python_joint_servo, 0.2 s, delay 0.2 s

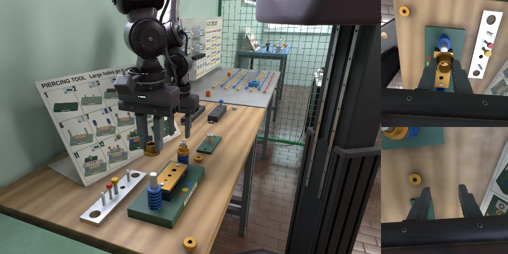R joints 78 44 -124 115 -53 -25 97, 312 -179 90, 0 0 -100, 85 -52 0, 42. L joints 90 24 -114 104 -67 -6 47, 407 72 182, 0 0 -100, 85 -52 0, 23. Torso joints 889. Base. Camera 422 571 427, -17 -90 -39, -98 19 0
right.servo_j([1.360, 0.767, -2.170, 2.009, -0.927, -0.440, 1.693])
right.gripper.move(0.042)
left.servo_j([1.567, 0.416, -1.987, 1.817, -1.163, -0.108, 0.828])
left.gripper.move(0.023)
torso.move(0.889)
base.move(0.000, 0.000, 0.000)

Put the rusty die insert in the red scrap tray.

left.servo_j([1.480, 0.388, -2.030, 1.733, -1.092, -0.164, 0.773])
left.gripper.move(0.000)
